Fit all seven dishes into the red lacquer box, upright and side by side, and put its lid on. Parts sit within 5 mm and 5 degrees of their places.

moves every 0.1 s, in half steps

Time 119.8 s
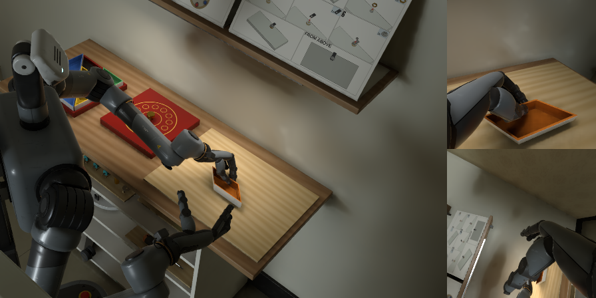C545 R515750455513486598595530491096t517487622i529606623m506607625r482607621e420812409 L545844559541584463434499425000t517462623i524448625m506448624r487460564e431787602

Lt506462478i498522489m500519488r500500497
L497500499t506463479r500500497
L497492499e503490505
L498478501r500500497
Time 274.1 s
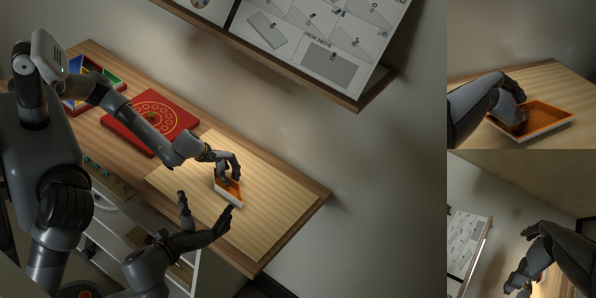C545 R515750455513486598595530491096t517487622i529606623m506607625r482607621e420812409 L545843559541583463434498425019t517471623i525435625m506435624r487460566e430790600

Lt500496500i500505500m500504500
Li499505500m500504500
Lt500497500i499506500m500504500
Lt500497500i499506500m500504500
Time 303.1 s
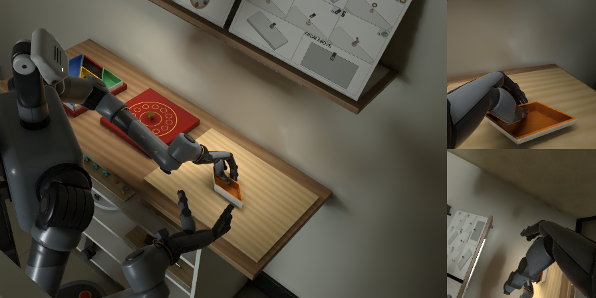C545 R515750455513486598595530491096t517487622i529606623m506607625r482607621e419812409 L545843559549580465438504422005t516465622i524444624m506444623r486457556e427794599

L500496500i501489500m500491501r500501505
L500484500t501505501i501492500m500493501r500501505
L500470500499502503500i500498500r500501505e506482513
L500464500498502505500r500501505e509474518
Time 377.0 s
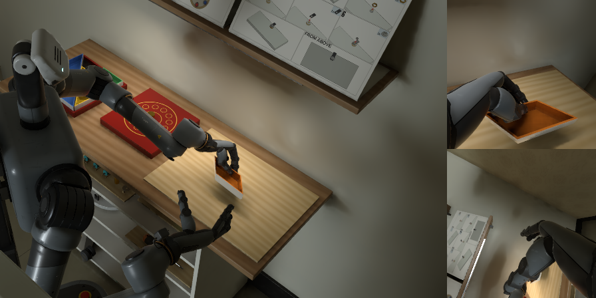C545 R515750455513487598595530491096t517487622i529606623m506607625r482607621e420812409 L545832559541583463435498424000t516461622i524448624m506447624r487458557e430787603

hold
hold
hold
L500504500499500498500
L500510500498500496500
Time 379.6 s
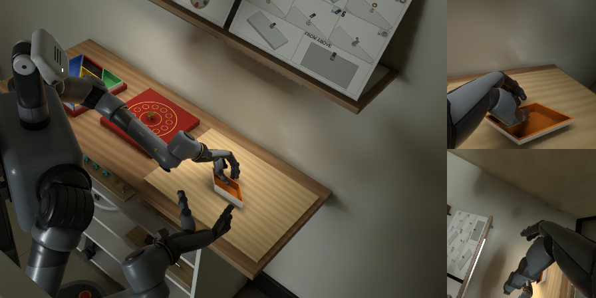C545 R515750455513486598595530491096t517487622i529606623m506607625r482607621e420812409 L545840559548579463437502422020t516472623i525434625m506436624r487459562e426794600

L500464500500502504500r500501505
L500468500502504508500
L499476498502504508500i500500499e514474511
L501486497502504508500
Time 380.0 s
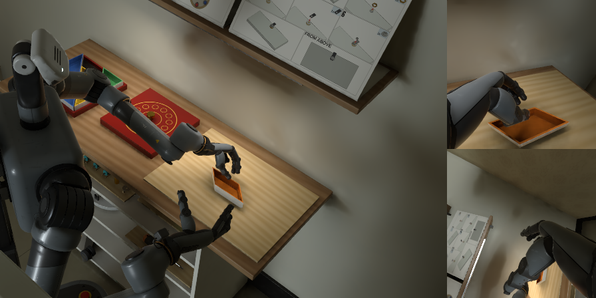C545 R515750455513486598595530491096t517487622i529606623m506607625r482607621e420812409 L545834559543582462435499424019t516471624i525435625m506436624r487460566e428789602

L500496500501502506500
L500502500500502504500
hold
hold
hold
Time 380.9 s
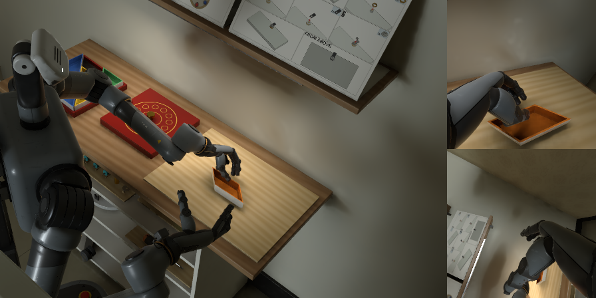C545 R515750455513487598595530491096t517487622i529606623m506607625r482607621e420812409 L545837559541583463435498424020t516471624i525435624m506436624r487460566e429789602

L499532498
L499530498500498500500
L499524498500498500500
L497516499
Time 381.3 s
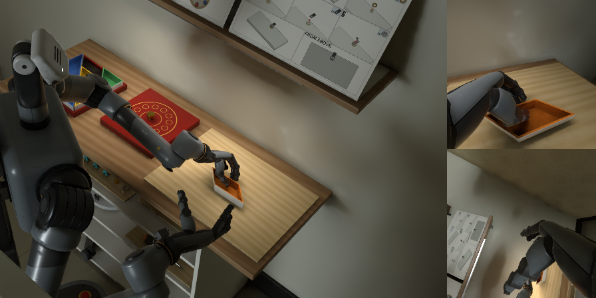C545 R515750455513487598595530491096t517487622i529606623m506607625r482607621e420812409 L545843558542583464436498423020t516471624i525435624m506436624r487460566e429792599

hold
Lr500500501
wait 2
Lt500495500i500504500m500504500
hold
Lt500495500i500504500m500505500
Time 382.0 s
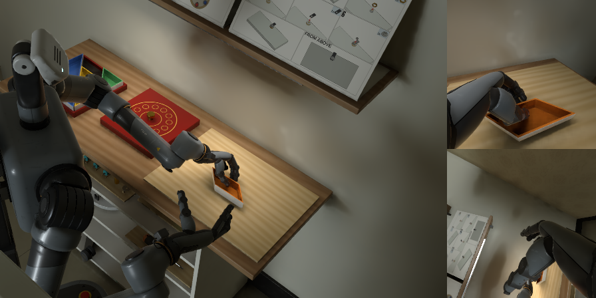C545 R515750455513486598595530491096t517487622i529606623m506607625r482607621e420812409 L545843558542583464436499423013t516468624i525438624m506438624r487460566e429792599

Lt500496500i500504500m500505500
Lt500496500i500504500m500505500
Lt500496500i500504500m500505500
Lt500496500i500504500m500499500
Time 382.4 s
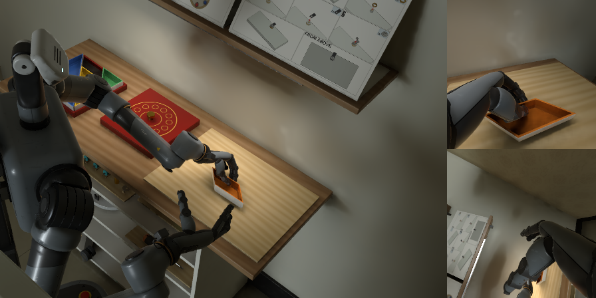C545 R515750455513486598595530491096t517487622i529606623m506607625r482607621e420812409 L545843558542583464436499423004t517463624i524442624m506443625r487460566e429792599

Lt500496500i500504500m500499500
Lt500495500i500501500
Lt502486494i499507497m500509496r500500499
Lt504472486i499514493m500516492r500500497
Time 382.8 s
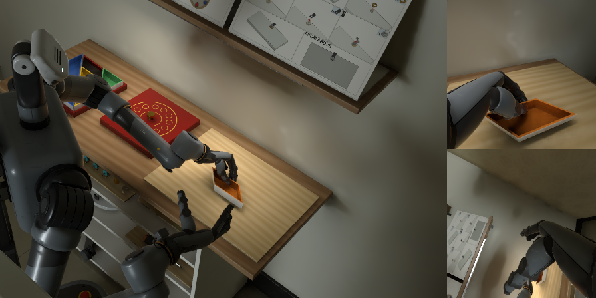C545 R515750455513486598595530491096t517487622i529606623m506607625r482607621e420812409 L545843558542583464436499423000t516460624i524444625m506443625r487460566e429792599

L500504500t506463477i498521490m500520489
L500500500i498519491r500500497
L500494500i498520491r500500497
L500482500t506467481i498519491m500517490e503488507
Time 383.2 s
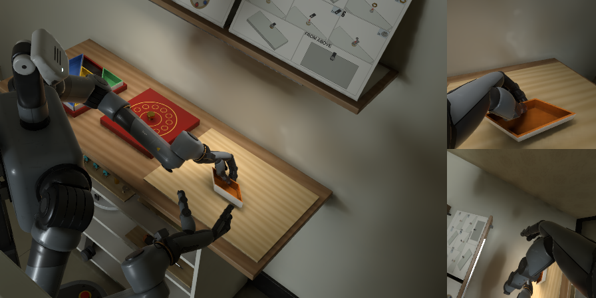C545 R515750455513486598595530491096t517487622i529606623m506607625r482607621e420812409 L544843558542583464436498423000t516458622i524445624m506445624r487459562e429792599

L500466500t505473487i499515494m500514493r500500497
L498456501500496500500t505473486i499515493
L498452501500492500500r500499497
L496454500500486500500t506469483i499517492m500516491
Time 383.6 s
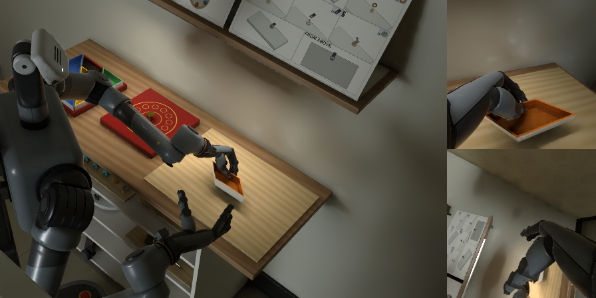C545 R515750455513486598595530491096t517487622i529606623m506607625r482607621e420812409 L544835559543583465439498421000t516459623i524445624m506445624r487459559e430790601

L494462501500478500500t507466480i498519491m500518490r500499498e512496497
L491472500500468500500t507464479r500499498e517504485
L489484501500458500500r500499499e523514474
L488494499498452501500e527520463
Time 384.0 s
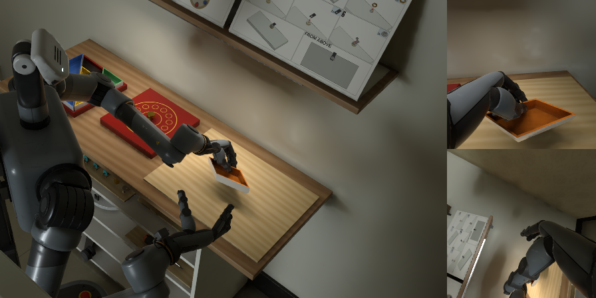C545 R515750455513486598595530491096t517487622i529606623m506607625r482607621e420812409 L543829559550583476459498409000t516458623i524445624m506445624r486458556e433791598

L487498500500448500500e530522457
L488502499500450500500
L491506500500456500500
L492510502501464502500
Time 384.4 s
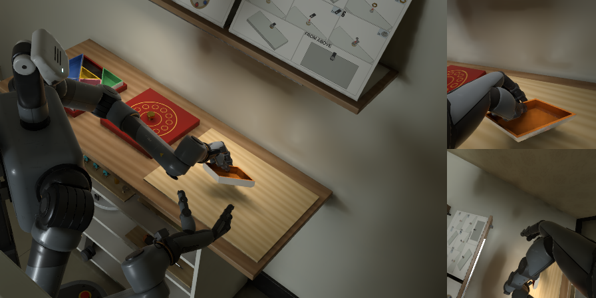C545 R515750455513486598595530491096t517487622i529606623m506607625r482607621e420812409 L540829560555583494493498400000t516458623i524445624m506445624r486458557e439795589

L494512501501474502500
L496510500500484500500
L497508499500492500500
L498506501
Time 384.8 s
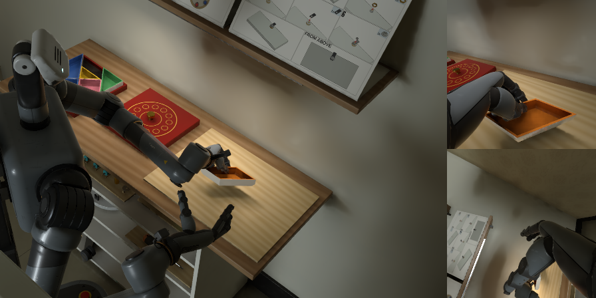C545 R515750455513487598595530491096t517487622i529606623m506607625r482607621e420812409 L539831560555584502507498400000t516458623i524445624m506445624r486458557e441797584

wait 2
L499500498
hold
L500502500
L500508500501498497500
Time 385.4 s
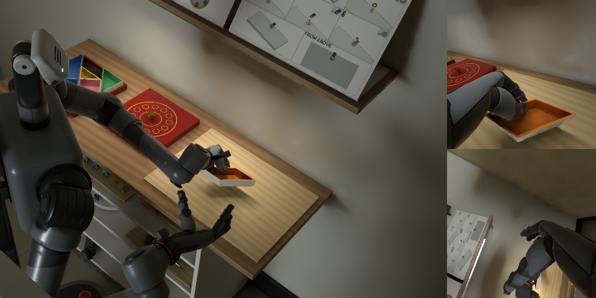C545 R515750455513486598595530491096t517487622i529606623m506607625r482607621e420812409 L539832560555584502507498400000t516458623i524445624m506445624r486458557e441797584

L499516498503498496500
L499526498504500498500
L499532498505500497500e500502496
L499534498505500496500
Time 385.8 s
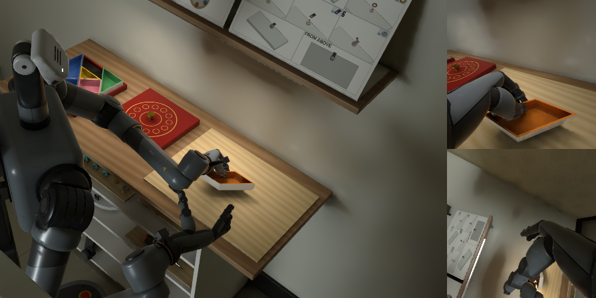C545 R515750455513486598595530491096t517487622i529606623m506607625r482607621e420812409 L539837560556582505508501400000t516458623i524445624m506445624r486458557e440798583

L499532498505500496500
L500526500
L500516500
L500510500
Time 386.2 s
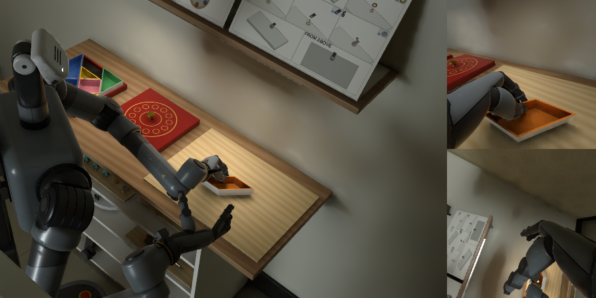C545 R515750455513486598595530491096t517487622i529606623m506607625r482607621e420812409 L540843560558581507508503400000t516458623i524445624m506445624r486458557e440800581

Lt508464479i498520490
hold
hold
L500498500t504481492i499510496m500510496
L500494500t499500500i500501500m500501500
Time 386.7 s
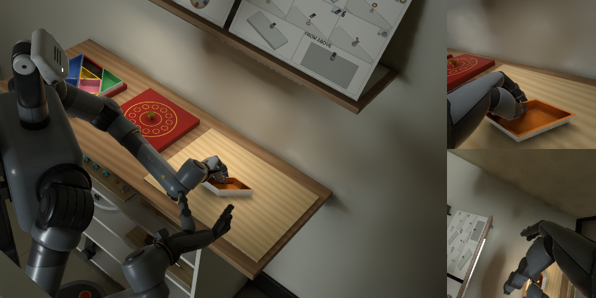C545 R515750455513486598595530491096t517487622i529606623m506607625r482607621e420812409 L540843560558581507508503400000t516459623i524445624m506445624r486457557e440800581

L500492500t500501500i500499500m500499500
Lt500501500i500498500m500498500
Lt500500499i500498499m500498499
Lt500501500i500497500m500497500
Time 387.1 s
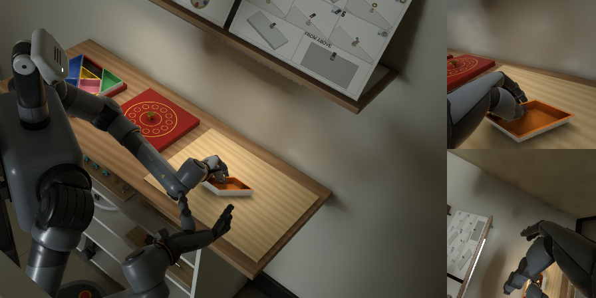C545 R515750455513486598595530491096t517487622i529606623m506607625r482607621e420812409 L540843560558581507508503400003t516462623i524442624m506442624r486457557e440800581

Lt500510500i501492500m500492500r500501504
L500496500r500502506
L500484500t501507500i500496500r500502507
L500472500498500501500m500499500r500501505
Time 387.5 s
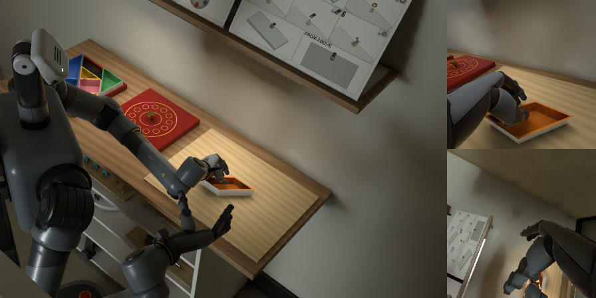C545 R515750455513486598595530491096t517487622i529606623m506607625r482607621e420812409 L540840560558581507508502400019t516471623i525435624m506435624r487460563e440799582

L500466500496500502500r500500504
L499468503495500504500e505488511
L499476503495500504500
L501486502495502504500i500499500
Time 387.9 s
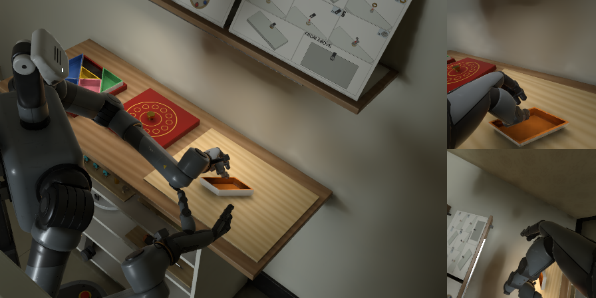C545 R515750455513486598595530491096t517487622i529606623m506607625r482607621e420812409 L539834560556583504508499400019t517471623i525436624m506435624r487460566e441797583

hold
L500502500498500501500
hold
L498502501498500501500
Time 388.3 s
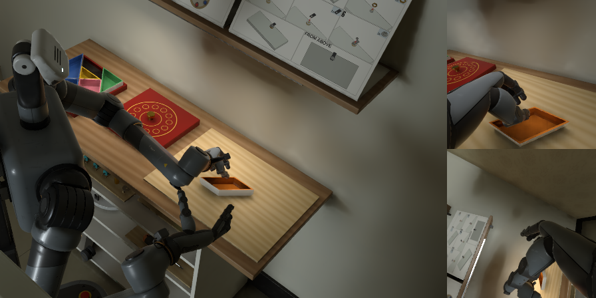C545 R515750455513486598595530491096t517487622i529606623m506607625r482607621e420812409 L540834560555583502507498400019t517471623i525435624m506435624r487460566e441797584

hold
hold
L500504500
L500510500
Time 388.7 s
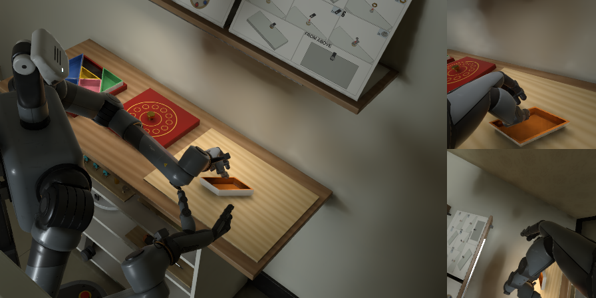C545 R515750455513486598595530491096t517487622i529606623m506607625r482607621e420812409 L539835560555584502507498400019t517471623i525435624m506435624r487460566e440798584

L499520498
L499528498
L499532498502498499500
L499530498
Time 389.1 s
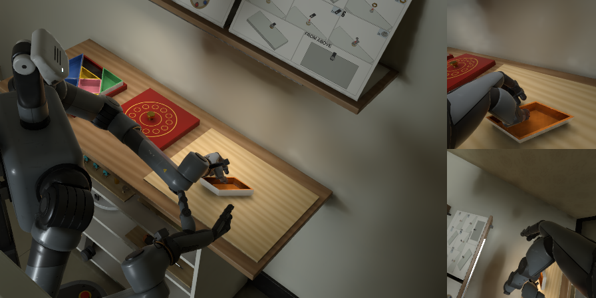C545 R515750455513487598595530491096t517487622i529606623m506607625r482607621e420812409 L539841560555584503508498400019t517471623i525435624m506435624r487460566e440799582

L498522501
L498514501
hold
L500504500r500500501
hold
